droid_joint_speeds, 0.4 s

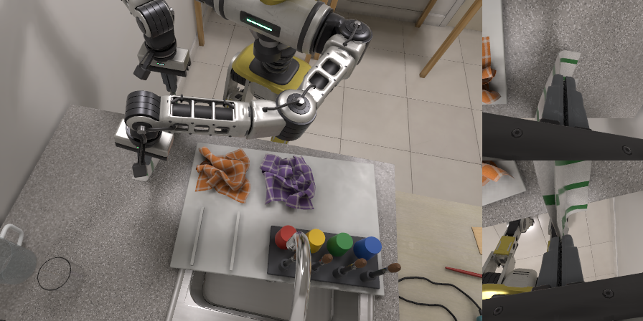R joints 138 36 -120 120 -56 75 49, 341 -129 361, 0 0 -100, 34 -94 0, 2. L joints 95 0 -79 55 91 -89 -105, 541 -59 341, 8 -21 -97, 33 -92 23, 2. Torso joints 445. Base. Camera 730 300 1011, -41 -22 -89, -52 85 3

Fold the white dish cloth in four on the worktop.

[-0.06, -0.05, -0.01, 0.00, -0.04, -0.06, 0.04, 0.99, 0.01, 0.02, -0.09, -0.01, 0.04, 0.03, -0.02, 0.99, 0.002, 0.000, 0.000, 0.000]
